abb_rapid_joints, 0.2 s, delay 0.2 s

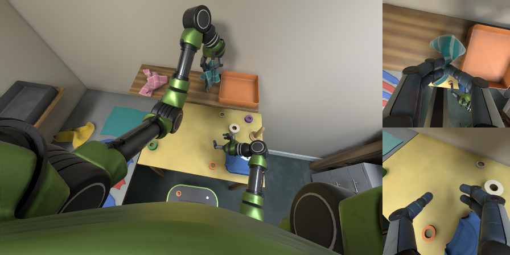R joints 11 -17 110 59 -95 30, 441 -118 171, 61 43 -67, 57 -82 0, 52, tips 0 -35 145, 12 34 146, -12 34 146. L joints -16 47 87 37 -107 124, 668 -11 469, 15 0 -99, 2 -100 0, 0, tips 0 6 142, 12 -10 145, -12 -10 144. Torso joints 751. Base. Camera 97 7 957, 45 6 -89, 13 -99 0
T_ROB_R: MoveAbsJ [10.6,-17.3,109.9,59.2,-94.8,29.9], vmax, fine, tool0;
T_ROB_R: g_MoveTo 51.9;
T_ROB_R: Set_thumb [0.0,-35.0,145.2];
T_ROB_R: Set_index [11.5,33.6,146.3];
T_ROB_R: Set_middle [-11.5,34.3,146.2];
T_ROB_L: MoveAbsJ [-16.3,46.5,87.1,37.4,-107.3,124.0], vmax, fine, tool0;
T_ROB_L: g_MoveTo 0.0;
T_ROB_L: Set_thumb [0.0,6.4,141.7];
T_ROB_L: Set_index [11.5,-10.4,145.1];
T_ROB_L: Set_middle [-11.5,-9.8,144.5];
Set_torso [750.7];
Set_base [0.0,0.0,0.0];

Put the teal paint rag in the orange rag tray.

T_ROB_R: g_MoveTo 52.2;
T_ROB_R: Set_thumb [0.0,-34.7,145.2];
T_ROB_R: Set_index [11.5,33.7,146.2];
T_ROB_R: Set_middle [-11.5,34.4,146.1];
T_ROB_L: MoveAbsJ [-16.8,45.6,85.1,36.7,-105.7,123.2], vmax, fine, tool0;
T_ROB_L: Set_thumb [0.0,-6.8,135.1];
T_ROB_L: Set_index [11.5,3.2,139.4];
T_ROB_L: Set_middle [-11.5,3.7,138.5];
